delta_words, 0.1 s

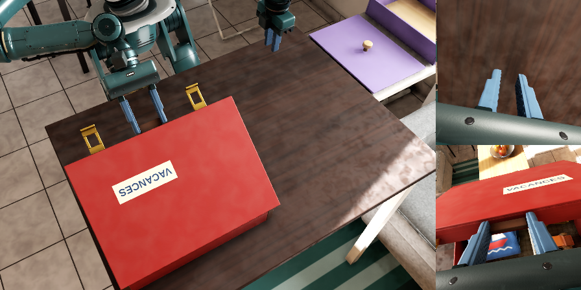R -146 675 550, 38 64 -67, -87 -1 -50, 50. L 157 785 936, 0 100 0, 53 0 -85, 22. Base. Camera 924, 0 81 59, 100 0 0

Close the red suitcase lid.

R left 6 down 19 away 14 tipaway 2 ccw 1 tipleft 1 close 7 L down 1 B500500500
